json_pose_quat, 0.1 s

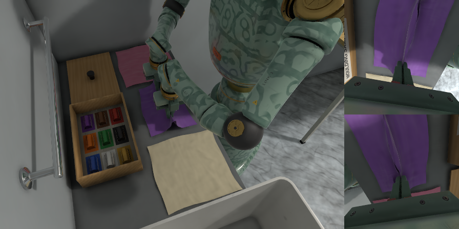R 354 -74 47, 5 0 -100, 100 -4 5, 3. L 361 75 48, 4 -1 -100, -100 4 -4, 2. Base. Camera 540 583 782, -21 -55 -81, -94 35 -1
{"right": {"position": [0.354, -0.074, 0.047], "rotation": [0.018, 0.721, 0.693, 0.018], "gripper": 0.003}, "left": {"position": [0.361, 0.075, 0.048], "rotation": [0.012, -0.692, 0.721, -0.016], "gripper": 0.002}, "base": [0.000, 0.000, 0.000]}

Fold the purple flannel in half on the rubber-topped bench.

{"right": {"position": [0.367, -0.075, 0.076], "rotation": [0.050, 0.719, 0.691, 0.043], "gripper": 0.002}, "left": {"position": [0.374, 0.077, 0.079], "rotation": [0.045, -0.691, 0.720, -0.044], "gripper": 0.000}}
